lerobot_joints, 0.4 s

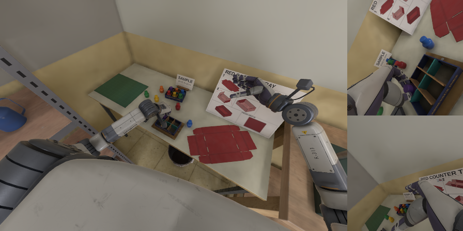R joints 31 40 -27 111 -105 38 -123, 572 -81 346, 3 96 -29, 100 -1 8, 96, tips 15 -12 123, 21 106 124, 4 106 125, -13 107 122, -28 104 102. L joints 8 37 -25 113 20 -65 2, 508 238 58, 14 23 -96, -88 48 -1, 18, tips 15 -30 124, 24 -62 125, 6 -63 126, -10 -43 56, -22 -41 51. Torso joints 772. Base. Camera 118 25 673, 54 20 -81, 35 -94 0
{"right_j1.pos": 30.8, "right_j2.pos": 40.4, "right_j3.pos": -26.9, "right_j4.pos": 111.0, "right_j5.pos": -105.2, "right_j6.pos": 37.6, "right_j7.pos": -123.4, "right_grip.pos": 100, "right_thumb_x.pos": 14.9, "right_thumb_y.pos": -12.0, "right_thumb_z.pos": 123.1, "right_index_x.pos": 21.1, "right_index_y.pos": 105.6, "right_index_z.pos": 124.2, "right_middle_x.pos": 3.9, "right_middle_y.pos": 106.3, "right_middle_z.pos": 125.3, "right_ring_x.pos": -12.6, "right_ring_y.pos": 106.7, "right_ring_z.pos": 121.6, "right_little_x.pos": -28.1, "right_little_y.pos": 104.4, "right_little_z.pos": 102.2, "left_j1.pos": 8.0, "left_j2.pos": 37.1, "left_j3.pos": -25.0, "left_j4.pos": 113.4, "left_j5.pos": 20.2, "left_j6.pos": -64.7, "left_j7.pos": 2.5, "left_grip.pos": 18, "left_thumb_x.pos": 14.6, "left_thumb_y.pos": -29.8, "left_thumb_z.pos": 124.4, "left_index_x.pos": 24.2, "left_index_y.pos": -62.0, "left_index_z.pos": 125.2, "left_middle_x.pos": 6.5, "left_middle_y.pos": -62.5, "left_middle_z.pos": 125.5, "left_ring_x.pos": -9.9, "left_ring_y.pos": -43.2, "left_ring_z.pos": 55.8, "left_little_x.pos": -21.5, "left_little_y.pos": -41.3, "left_little_z.pos": 51.2, "t1.pos": 771.8, "forward.pos": 0.0, "left.pos": 0.0, "turn_left.pos": 0.0}

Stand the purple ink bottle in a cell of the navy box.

{"right_j1.pos": 30.7, "right_j2.pos": 40.4, "right_j3.pos": -26.9, "right_j4.pos": 111.0, "right_j5.pos": -105.3, "right_j6.pos": 37.6, "right_j7.pos": -123.3, "right_grip.pos": 100, "right_thumb_x.pos": 14.9, "right_thumb_y.pos": -12.0, "right_thumb_z.pos": 123.1, "right_index_x.pos": 21.1, "right_index_y.pos": 105.6, "right_index_z.pos": 124.3, "right_middle_x.pos": 3.9, "right_middle_y.pos": 106.3, "right_middle_z.pos": 125.3, "right_ring_x.pos": -12.6, "right_ring_y.pos": 106.7, "right_ring_z.pos": 121.6, "right_little_x.pos": -28.1, "right_little_y.pos": 104.3, "right_little_z.pos": 102.2, "left_j1.pos": 8.3, "left_j2.pos": 37.3, "left_j3.pos": -24.8, "left_j4.pos": 114.1, "left_j5.pos": 20.7, "left_j6.pos": -65.6, "left_j7.pos": 2.6, "left_grip.pos": 27, "left_thumb_x.pos": 14.6, "left_thumb_y.pos": -26.3, "left_thumb_z.pos": 124.3, "left_index_x.pos": 24.2, "left_index_y.pos": -65.6, "left_index_z.pos": 125.3, "left_middle_x.pos": 6.5, "left_middle_y.pos": -66.1, "left_middle_z.pos": 125.5, "left_ring_x.pos": -10.2, "left_ring_y.pos": -42.6, "left_ring_z.pos": 56.0, "left_little_x.pos": -20.9, "left_little_y.pos": -40.9, "left_little_z.pos": 51.5, "t1.pos": 771.7, "forward.pos": 0.0, "left.pos": 0.2, "turn_left.pos": 0.0}
